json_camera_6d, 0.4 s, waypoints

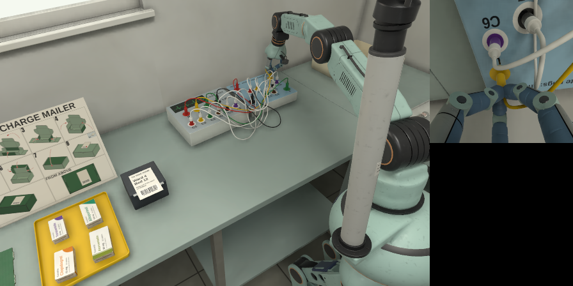R 267 -348 1425, -4 59 81, -98 -17 7, 0, tips 0 -4 145, 7 6 146, -10 3 147. Base. Camera 785, -6 -75 -65
{"arm": {"position": [0.267, -0.348, 1.425], "rotation": [-0.181, 0.792, -0.583, -0.983, -0.170, 0.075], "gripper": 0.000, "thumb": [0.000, -0.004, 0.145], "index": [0.007, 0.006, 0.146], "middle": [-0.010, 0.003, 0.147]}, "base": [0.000, 0.000, 0.000]}

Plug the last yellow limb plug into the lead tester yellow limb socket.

{"arm": {"position": [0.269, -0.332, 1.441], "rotation": [-0.181, 0.790, -0.586, -0.983, -0.167, 0.079], "gripper": 0.009, "thumb": [0.000, 0.009, 0.138], "index": [-0.014, -0.008, 0.133], "middle": [0.012, -0.007, 0.133]}, "base": [0.000, 0.000, 0.000]}
